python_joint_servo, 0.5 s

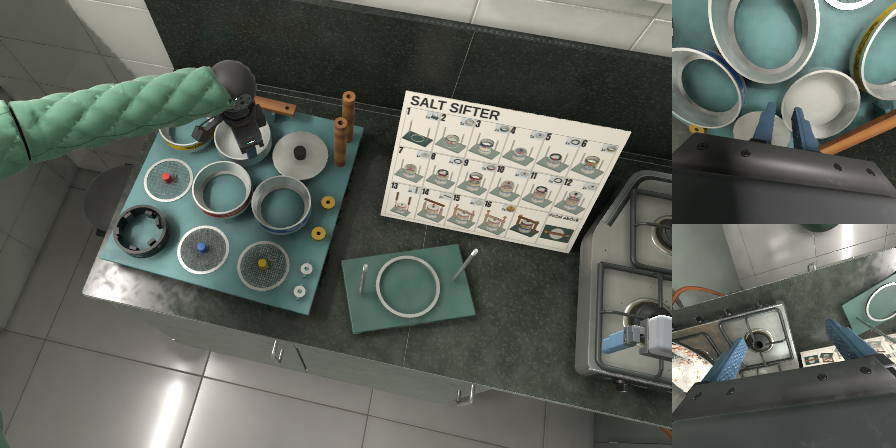R joints 102 82 -102 131 -89 89 -131, 548 -424 304, 0 0 -100, 0 100 0, 110. L joints 92 47 -112 91 91 -70 -8, 841 316 123, 0 0 -100, 79 62 0, 24. Torso joints 799. Camera 333 3 1088, 37 9 -93, 24 -97 0
right.servo_j([1.781, 1.432, -1.776, 2.286, -1.552, 1.552, -2.290])
right.gripper.move(0.110)
left.servo_j([1.607, 0.815, -1.948, 1.584, 1.587, -1.218, -0.145])
left.gripper.move(0.024)
torso.move(0.799)

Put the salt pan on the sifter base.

right.servo_j([1.777, 1.432, -1.779, 2.286, -1.557, 1.546, -2.290])
left.servo_j([1.592, 0.812, -1.948, 1.577, 1.577, -1.206, -0.144])
torso.move(0.803)
